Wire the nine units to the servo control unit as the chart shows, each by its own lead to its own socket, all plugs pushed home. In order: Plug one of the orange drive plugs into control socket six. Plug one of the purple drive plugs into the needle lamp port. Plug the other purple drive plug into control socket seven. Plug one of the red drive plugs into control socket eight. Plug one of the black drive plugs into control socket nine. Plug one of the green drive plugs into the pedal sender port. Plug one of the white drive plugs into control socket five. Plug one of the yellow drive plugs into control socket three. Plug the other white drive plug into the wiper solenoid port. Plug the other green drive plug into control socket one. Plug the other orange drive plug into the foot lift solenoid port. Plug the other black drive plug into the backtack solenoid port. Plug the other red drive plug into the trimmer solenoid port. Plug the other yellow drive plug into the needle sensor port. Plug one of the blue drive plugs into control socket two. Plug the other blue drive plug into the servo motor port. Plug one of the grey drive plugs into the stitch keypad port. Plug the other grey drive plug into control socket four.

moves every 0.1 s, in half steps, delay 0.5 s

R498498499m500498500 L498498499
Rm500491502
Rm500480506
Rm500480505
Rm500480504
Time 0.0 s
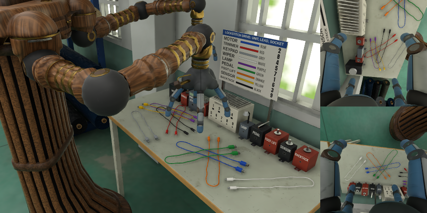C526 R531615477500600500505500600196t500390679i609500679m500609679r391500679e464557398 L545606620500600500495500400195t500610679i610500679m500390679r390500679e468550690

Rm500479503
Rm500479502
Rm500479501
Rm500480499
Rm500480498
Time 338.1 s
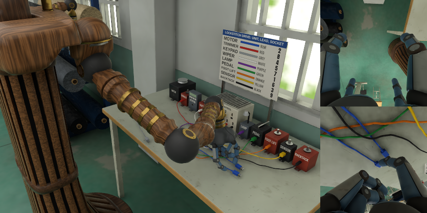C526 R574696499525591467556458428000t500533625i534500679m499471569r465500679e512618429 L353614720500600500599500486195t500610679i610500679m500390679r390500679e270563660

R499498497
hold
hold
Ri499500500r501500500
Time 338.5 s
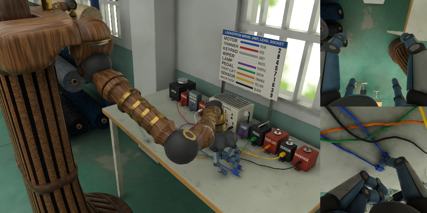C526 R574699499525591467556458428000t500533625i534500679m499471569r465500679e512619429 L353614720500600500599500486195t500610679i610500679m500390679r390500679e270563660

hold
Ri498500499r502500499
Ri498500499r502500499
Ri498500499r502500499
Ri498500499r502500499
Ri498500499r502500499
Ri498500499r502500499
Ri498500499r502500499
Ri498500499r502500499
Ri498500499r502500499
Ri498500499r502500499
R501502498i483500491r517500491
R509518497500494500500r517500491
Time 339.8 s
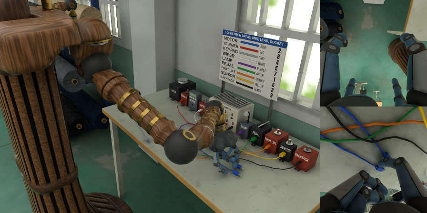C526 R574699499525591467556458428000t500533625i530500676m499471569r470500676e512619429 L353614720500600500599500486195t500610679i610500679m500390679r390500679e270563660

R518532495500490500500i484500491r516500491
R514524496i485500489r515500489
Ri486499488r515500489
Ri486499488r514500488
Ri486498488r514499488
R500494500
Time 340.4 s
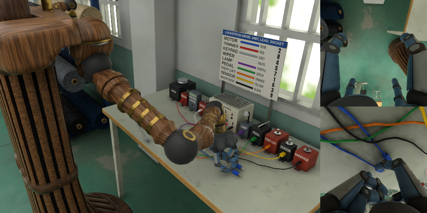C526 R576703499527591468559458431000t500533625i512501667m499471569r486500668e512620429 L353614720500600500599500486195t500610679i610500679m500390679r390500679e270563660

R498484499
R498472499497500497500r513501489e510484501
R499464497492500493500e516476503
R498470499490500492500
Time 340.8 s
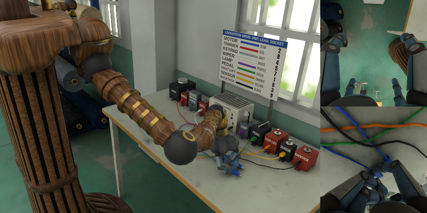C526 R577704498527591468559458431000t500533624i509501664m499471569r490500664e512620429 L353614720500600500599500486195t500610679i610500679m500390679r390500679e270563660

R500480500492500493500
hold
R499498497499500497500
hold
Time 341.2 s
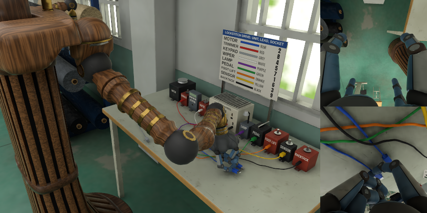C526 R577698498529589466558455432000t500533625i509499663m499471569r490499664e513617429 L353614720500600500599500486195t500610679i610500679m500390679r390500679e270563659

hold
hold
hold
hold
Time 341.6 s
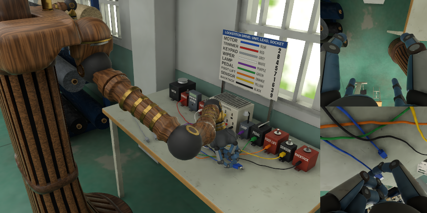C526 R577696499532587463557451434000t500533624i509499663m499471569r490499664e514616430 L353614720500600500599500486195t500610679i610500679m500390679r390500679e270563660

R501500498
hold
R499500497
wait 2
Re497512503
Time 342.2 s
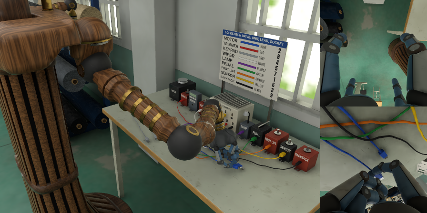C526 R577696498532587462556450434000t500533624i509499663m499471569r490499664e514616430 L353614720500600500599500486195t500610679i610500679m500390679r390500679e270563659

Re485536506
Re475554506
Re472558510
R500500500e472558514
Re472556516
Re473554519
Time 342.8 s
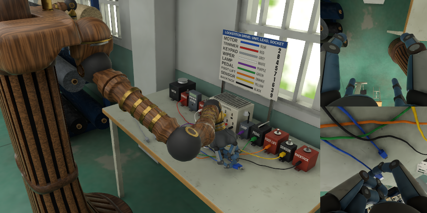C526 R577696498532587462557450434000t500533624i509499663m499471569r491499664e513620430 L353614720500600500599500486195t500610679i610500679m500390679r390500679e270563659

Re472552520
Re472552522
Re472550522
Re473548525
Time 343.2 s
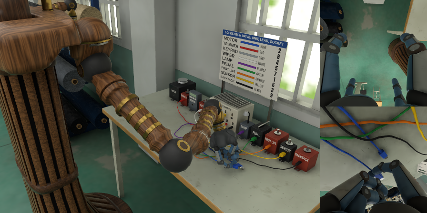C526 R577696498532587463557451434000t500533625i509499663m499471569r491499664e506632432 L353614720500600500599500486195t500610679i610500679m500390679r390500679e270563660

Re474546527
Re474546529
Re473544531
Re474542534
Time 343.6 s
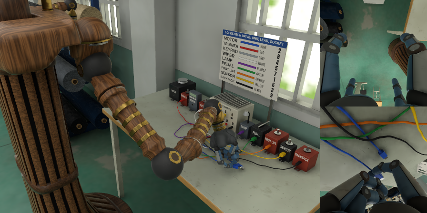C526 R577696498532587463557451434000t500533624i509499663m499471569r491499664e499643436 L353614720500600500599500486195t500610679i610500679m500390679r390500679e270563660

Re474540534
Re474538536
Re476536536
Re477534539
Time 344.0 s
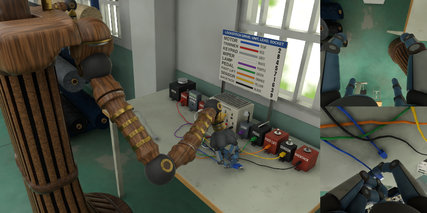C526 R577696499532587463557451434000t500533625i509499663m499471569r491499664e493654442 L353614720500600500599500486195t500610679i610500679m500390679r390500679e270563660

Re477534539
Re476532541
Re478530541
Re478526541
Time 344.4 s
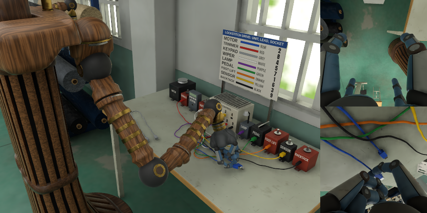C526 R577696499532587463557451434000t500533624i509499663m499471569r491499664e487662450 L353614720500600500599500486195t500610679i610500679m500390679r390500679e270563660

Re478526541
Re480524542
Re483522541
Re483520541
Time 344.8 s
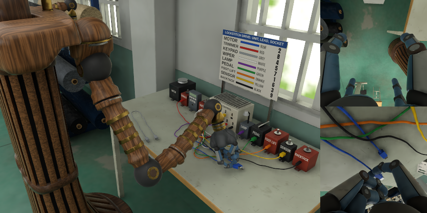C526 R577696499532587463557451434000t500533625i509499663m499471569r491499664e482669458 L353614720500600500599500486195t500610679i610500679m500390679r390500679e270563660

Re483518541
Re483516539
Re486514537
Re486512536
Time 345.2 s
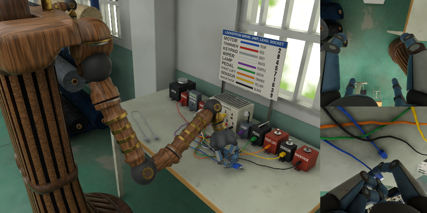C526 R577696499532587463557451434000t500533624i509499663m499471569r491499664e477674467 L353614720500600500599500486195t500610679i610500679m500390679r390500679e270563660

R499500497e486512536
Re487510534
Re489508532
Re490506530
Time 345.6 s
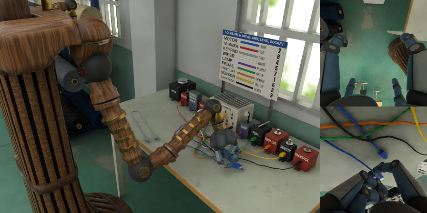C526 R577696499532587463557451434000t500533624i509499663m499471569r491499664e473678476 L353614720500600500599500486195t500610679i610500679m500390679r390500679e270563660

Re493506527
Re493506527
Re494504525
Re494504523
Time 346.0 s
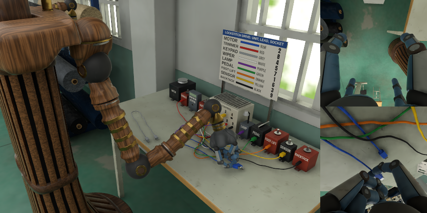C526 R577696499532587463557451434000t500533625i509499663m499471569r491499664e471680483 L353614720500600500599500486195t500610679i610500679m500390679r390500679e270563660

Re495504522
Re495502522
Re496500520
Re496502520
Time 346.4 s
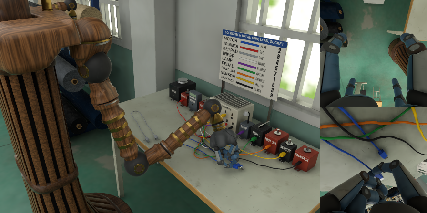C526 R577696499532587463557451434000t500533624i509499663m499471569r491499664e469682488 L353614720500600500599500486195t500610679i610500679m500390679r390500679e270563660

hold
Re496502518
hold
Re496500520
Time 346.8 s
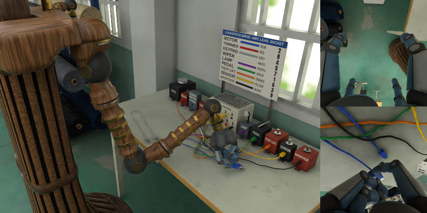C526 R577696499532587463557451434000t500533625i509499663m499471569r491499664e467682493 L353614720500600500599500486195t500610679i610500679m500390679r390500679e270563660

hold
Re496500518
hold
R494500494500502500500e496502511
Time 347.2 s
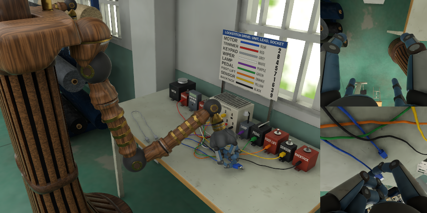C526 R577696499532587463557451434000t500533624i509499663m499471569r491499663e466683496 L353614720500600500599500486195t500610679i610500679m500390679r390500679e270563660

R487500483499508502500e496502507
R472500470501516503500
R456500454505524504500
R443500448505530504500
